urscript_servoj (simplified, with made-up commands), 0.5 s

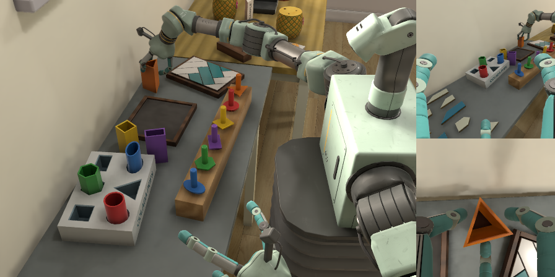R joints 77 61 -66 48 -132 77 -81, 612 -675 97, 45 -24 -86, -65 -75 -14, 61, tips 0 -38 146, 34 19 146, -33 19 146. L joints -32 64 57 143 -76 48 -102, 343 260 302, 63 -77 -14, -69 -63 35, 142, tips 0 82 147, 71 -41 147, -71 -41 147. Torso joints 402. Base. Camera 332 760 943, 4 -77 -64, -100 -4 -2
right: servoj([1.3394, 1.0596, -1.1494, 0.8439, -2.3055, 1.3370, -1.4221])
right: rq_move(146)
right: set_thumb([0.000, -0.038, 0.146])
right: set_index([0.034, 0.019, 0.146])
right: set_middle([-0.033, 0.019, 0.146])
left: servoj([-0.5645, 1.1184, 0.9991, 2.5028, -1.3179, 0.8355, -1.7733])
left: rq_move(0)
left: set_thumb([0.000, 0.082, 0.147])
left: set_index([0.071, -0.041, 0.147])
left: set_middle([-0.071, -0.041, 0.147])
set_torso([0.402])
set_base([0.000, 0.000, 0.0000])

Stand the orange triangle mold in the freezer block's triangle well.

right: servoj([1.3360, 1.0573, -1.1500, 0.8435, -2.3060, 1.3291, -1.4267])
right: rq_move(173)
right: set_thumb([0.000, -0.031, 0.146])
right: set_index([0.026, 0.015, 0.146])
right: set_middle([-0.027, 0.016, 0.146])
set_base([0.000, 0.000, 0.0001])
